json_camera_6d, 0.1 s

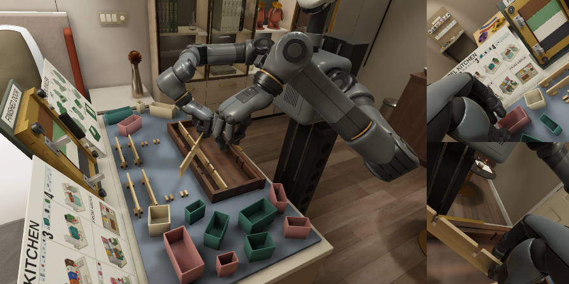R -36 -33 940, 1 83 56, 97 12 -20, 0, tips 16 38 123, 24 55 125, 6 54 124, -14 43 56. L 39 -3 582, -7 82 56, 89 -20 41, 15, tips 17 -31 123, 25 -63 124, 6 -63 125, -13 -41 66. Base. Camera 632, 7 -82 -56
{"right": {"position": [-0.036, -0.033, 0.940], "rotation": [0.232, -0.544, 0.807, 0.973, 0.119, -0.199], "gripper": 0.000, "thumb": [0.016, 0.038, 0.123], "index": [0.024, 0.055, 0.125], "middle": [0.006, 0.054, 0.124], "ring": [-0.014, 0.043, 0.056]}, "left": {"position": [0.039, -0.003, 0.582], "rotation": [-0.450, -0.530, 0.719, 0.890, -0.201, 0.409], "gripper": 0.015, "thumb": [0.017, -0.031, 0.123], "index": [0.025, -0.063, 0.124], "middle": [0.006, -0.063, 0.125], "ring": [-0.013, -0.041, 0.066]}, "base": [0.000, 0.000, 0.000]}

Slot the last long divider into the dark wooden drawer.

{"right": {"position": [-0.026, -0.035, 0.945], "rotation": [0.077, -0.569, 0.819, 0.997, 0.040, -0.066], "gripper": 0.000, "thumb": [0.020, 0.064, 0.112], "index": [0.023, 0.040, 0.118], "middle": [0.006, 0.043, 0.117], "ring": [-0.013, 0.043, 0.056]}, "left": {"position": [0.039, -0.003, 0.581], "rotation": [-0.450, -0.530, 0.719, 0.890, -0.201, 0.409], "gripper": 0.016, "thumb": [0.017, -0.031, 0.123], "index": [0.025, -0.063, 0.125], "middle": [0.006, -0.063, 0.125], "ring": [-0.013, -0.040, 0.066]}, "base": [0.000, 0.000, 0.000]}
